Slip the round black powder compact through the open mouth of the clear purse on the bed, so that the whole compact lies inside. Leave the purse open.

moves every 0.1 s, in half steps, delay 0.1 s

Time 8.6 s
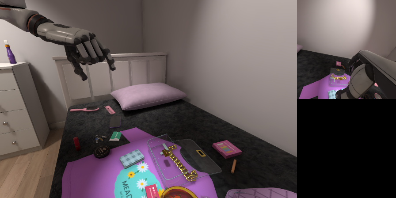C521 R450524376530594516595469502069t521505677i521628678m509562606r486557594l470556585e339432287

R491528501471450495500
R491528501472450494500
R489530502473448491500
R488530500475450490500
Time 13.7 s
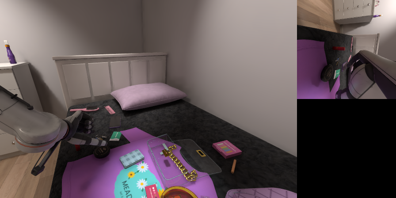C521 R438599376555564553430500572069t521505677i521628678m509562606r486557594l470556585e367474294

R499538498e500540500
R499532498e496538498
R499522498e491534496
hold
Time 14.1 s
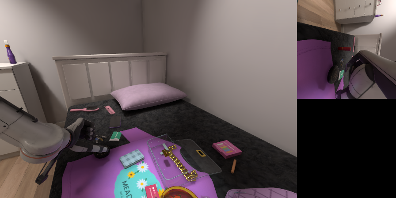C521 R439606376555564553430500572069t521505677i521628678m509562606r486557594l470556585e366482294

hold
hold
R497502499
hold
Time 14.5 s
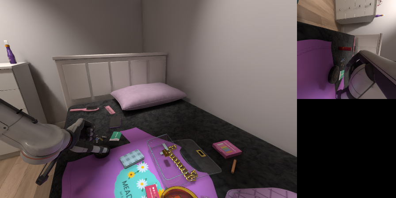C521 R438606376555564553430500572069t521505677i521628678m509562606r486557594l470556585e366482294

hold
R501514502
R503530505
R502538506
R500538504
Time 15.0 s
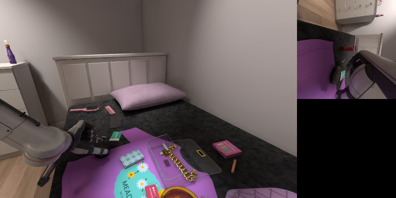C521 R439609377555565553430500572069t521505677i521628678m509562606r486557594l470556585e368484295

R499532503
R500526500
R499520498
R499516498
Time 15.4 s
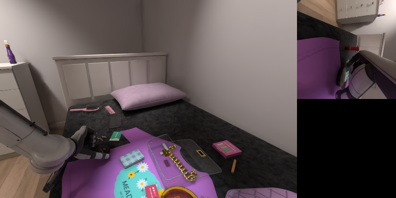C521 R439617378555565553430500572069t521505677i521628678m509562606r486557594l470556585e375487298

R499510498
hold
hold
hold
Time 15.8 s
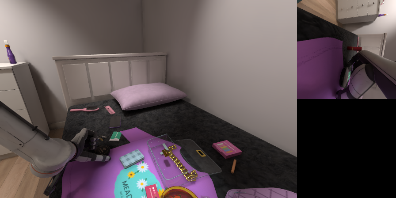C521 R439619377555564553430500572069t521505677i521628678m509562606r486557594l470556585e376488299

Rt500501500i500498500
Rt500504500i500495500
Ri500495500
Rt501504500i500495500
Rt501504500i500495500
Rt501504500i500495500
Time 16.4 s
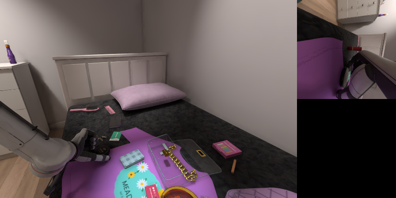C521 R439619377555565553430500572063t521508677i521623678m509562606r486557594l470556585e376488299

Rt500504500i500495500
Rt500504500i500495500
Rt500504500i500495500
Rt501504500i500495500
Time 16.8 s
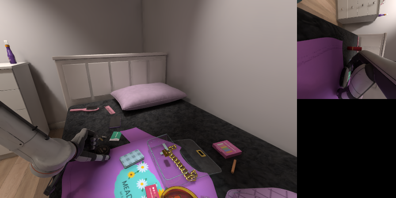C521 R439619377555565553430500572056t520512677i521616678m509562606r486557594l470556585e376488299

Rt501504500i500495500
Rt501505500i500495500
Rt501501500i501499500
Rt501507500i501493500m500500498r500500498l501500499
Rt501513499i501487498m500499495r500500496l501500496
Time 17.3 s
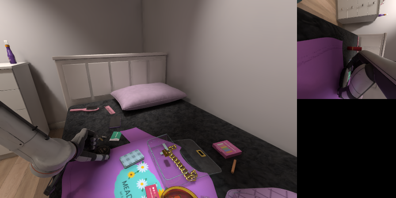C521 R439619377555564553430500572050t521515677i521612678m509562605r486557594l470556584e376488299

Rt501517499i501484498r500500496
Rt501517499i501484498m500500495r500500496l501501496
Rm500500495r500500496l501501496
Rr500500496
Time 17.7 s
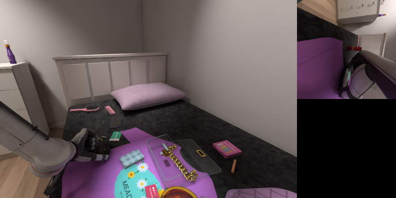C521 R439619377555565553430500572048t521516677i521610678m509562598r486557588l470557579e376488299

Rt502517498i502484498m501500496r500501496l500501497
Rm501500496r499501496l500501497
hold
R504484500t501518499m500501496r499501496l500501497
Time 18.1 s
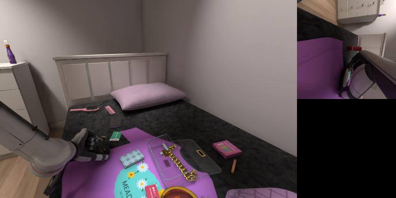C521 R439619377555564553430500572048t521516676i522610678m510562594r486558584l470558576e376488299

R511464498503500501500
R522442498
R529426498m500502498r500502499l500501499
R538420497501506497500
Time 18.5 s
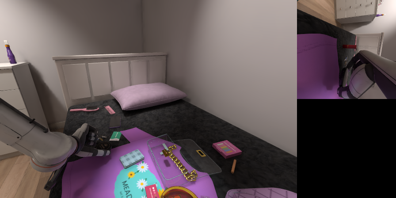C521 R443608377555564554430499572049t521517677i522610678m509563590r486559580l469559573e371485296

R546422497500512493500
R554434496501520487500i501483498r500502499
R560446497501526483500
R564462500500530481500
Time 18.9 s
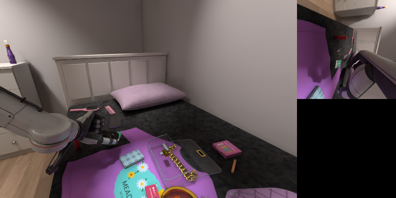C521 R456594376567559546441504581049t521517677i521610678m509564589r486561580l469560572e364481293

R562476501499530479500
R564486500494532480500
R561494499491530482500
R558498498489528483500
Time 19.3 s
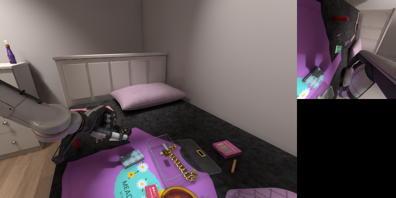C521 R469590376581552529459513590049t521517677i521611678m509564589r486561580l469560572e362481294

R558500498487528487500
R558498501485526491500
R560498502484526494500
R561498499485526495500
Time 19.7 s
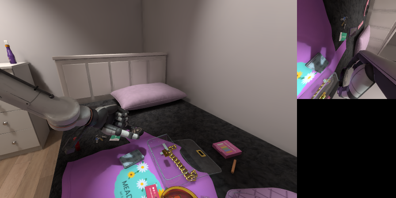C521 R485590374588547504482526595049t521517677i521611678m509564589r486561580l469560572e366484300

R561498499486522500500
R559498500488520503500
R559496500489520505500
R553494497492516505500
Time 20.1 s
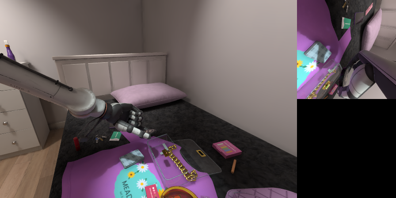C521 R498590374586548485496535593049t521517677i521611678m509564589r486561580l469560572e373488306

R543494496494510506500
R537496498498508508500
R538494497499508510500
R547496496500508512500
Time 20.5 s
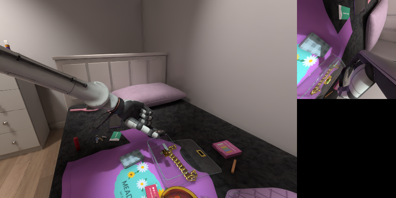C521 R506590373582552478501538593049t521517677i521611678m509564589r486561580l469560572e377492308

R559496496501508513500
R565494494504508517500
R565492494509504518500
R565492494514500517500
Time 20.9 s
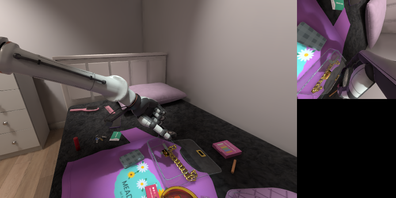C521 R519590372574562474502537593049t521517677i521611678m509564589r486561580l469560572e386500311

R563492491517496515500
R562492489520494513500
R562494489521490510500
R559500488524488508500
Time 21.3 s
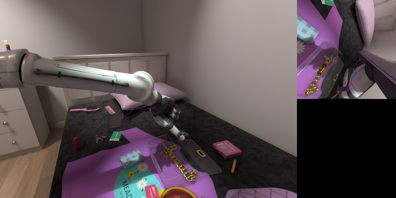C521 R534590371566574487494523597049t521517677i521611678m509564589r486561580l469560572e403516309

R556506488527486504500
R554520487526484500500
R547538489524484497500
R535554492518490495500
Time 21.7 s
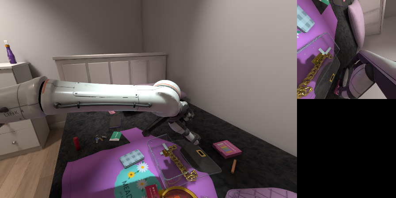C521 R545594370564576508483505598049t521517677i521611678m509564589r486561580l469560572e414536304

R520562494511494495500t499517499
R509556499
R503542498
R500520500
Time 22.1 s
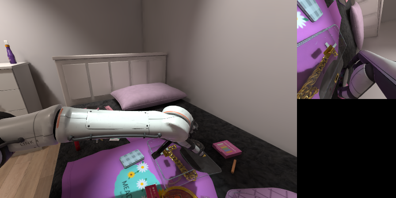C521 R548605370565575513480500598049t520517677i521610678m509564589r486561580l469560572e417544303

hold
hold
R496496498
hold
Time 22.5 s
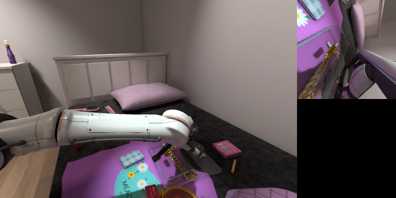C521 R548607370565575513480500598049t520517677i521610678m509564589r486561580l469560572e417545303

hold
hold
Rt502517498
hold
R497496499
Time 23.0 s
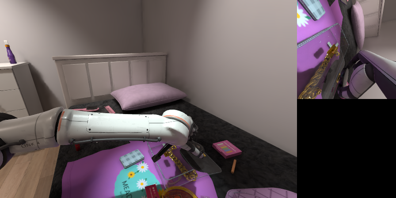C521 R548607370565575513480500598049t521517677i521610678m509564589r486561580l469560572e417545303

hold
hold
hold
R492512498
R489526498
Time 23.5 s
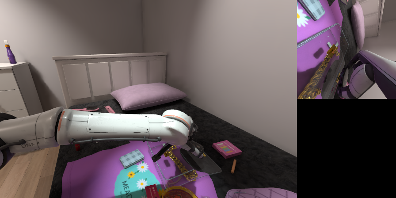C521 R548607370565575513480500598049t521517677i521610678m509564589r486561579l469560572e417545303

R490530499
R492524498
R494520499
R497516499
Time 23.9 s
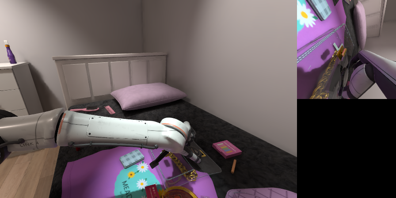C521 R547615369565575513480500598049t521517677i521610678m509564589r486561580l469560572e417543303

R497508499
hold
hold
Rt501516499i502484498
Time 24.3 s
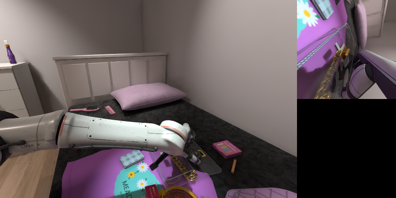C521 R547616370565575513480500598049t520517677i521610678m509564589r486561580l469560572e417544303

Rt501508500i501492500
Rt501500500i499500500
Rt501499500i500501500
Rt500498500i500501500
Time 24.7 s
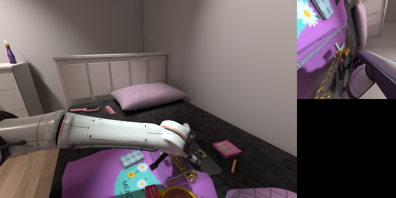C521 R546616370565575513480500598051t519516677i521613678m509564589r486561580l469560572e417544303

Rt501498500i501501500
Rt501496500i500503500
Rt502491500i500511500m500498507r500500504l500500503
Rt502490500i500513499m500499508r500499506l501497507
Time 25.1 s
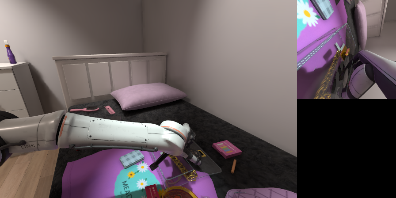C521 R546616369565575513480500598058t519511677i521617678m509564591r486561580l469560573e417544303

Rt503492500i500508500m499500508r500495507l502495506
Rt503496500i500501500m499500508r500497507l501498506
R499486498i500498500m500499507r499501505l500501504
R500466500t503500500m500499506r500501505l500501504
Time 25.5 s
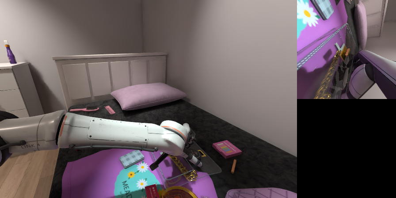C521 R546616369565575513480501598068t520505676i521625678m509563601r486557589l470556581e417544303

R503446501504504502500t501502500i500499500r500500503
R503434501503510505500t499505500
R501446502506518513500t499505500r500499502l501499501
R500464504510528520500
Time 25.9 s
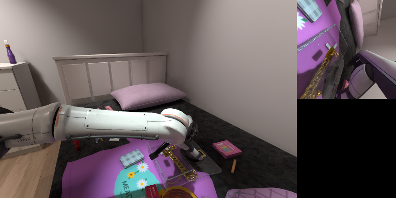C521 R547605370564576511485498599064t522507677i521623678m509562605r486558593l470556584e416541303

R500480504512536523500
R502482506515538524500
R500484504517540523500
R501486502518542521500
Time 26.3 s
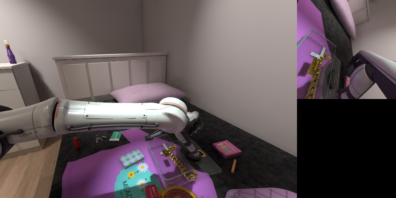C521 R547602370550586504514488598062t522509676i521623678m509562605r486557594l470555585e416541305

R502484503520540523500
R501486502521540522500
R501490502521542522500
R500486500523542521500
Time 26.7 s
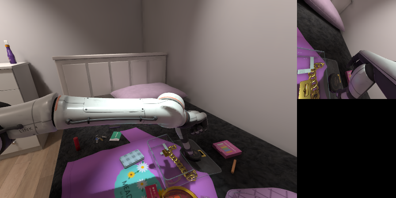C521 R547600371535594504546479586062t522509677i521623678m509562605r486557594l470555585e415539306

R500486500523542521500
R500486500524542518500
R500488500522538517500
R499490498519532514500
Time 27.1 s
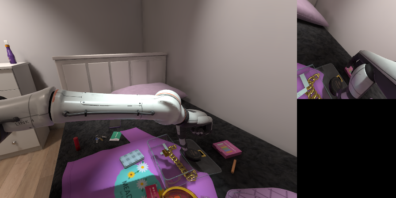C521 R547598371521597513576475560062t522509677i521623678m509562605r486557594l470555585e413535306

R499490498514524510500
R497494499510516508500
R497498499505508504500
hold
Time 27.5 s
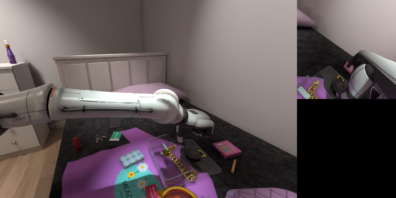C521 R547597372517597519585476548062t522509676i521623678m509562605r486557594l470555585e412533307

R497494499
hold
hold
Rt509505501i500506499m500500503
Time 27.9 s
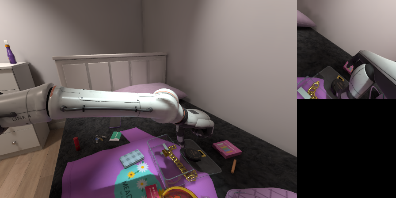C521 R547597372517597518585476548062t522509677i521623678m509562605r486557594l470555585e412533307

Rt545529498i503527495m499501525r500496509l500500502
Rt573564480i509552482m497547567r497514550l499501524
Rt566592454i513564467m497623557r491575575l487534559
Rt519601437i513548468m499647507r489638539l472596548
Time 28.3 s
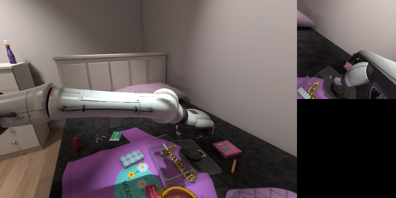C521 R547597372517597518585476548050t586554667i527665667m506585661r485560630l470554601e412533307

Rt481577448i508525480m501603469r492629489l473612508
Rt478539472i504510491m501527483r499559478l486569485
Rt489511492i501498501m500501499r501514489l499521487
Ri498472517m500481513r501494504l500503497
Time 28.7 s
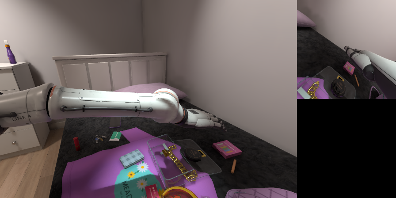C521 R547597372517597518585476548040t584645606i538703639m506710653r475696648l443665631e412533307

Rt504495504i496438520m500452517r502470514l503489506
Rt506493507i496427505m501429508r504438512l508461512
Rt507492506i497446491m501438496r504433501l510442503
Rm500462488r503453490l507454494
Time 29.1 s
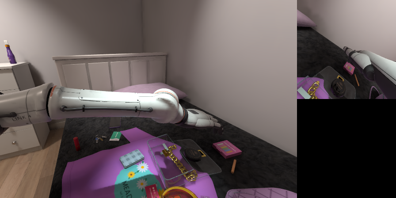C521 R547597372517597518585476548000t590639612i533622653m507636665r480634661l451624641e412533307

Rl503476491
Ri500498499m500494496r501492495
Rr500496497l501494496
R497510499r500498498
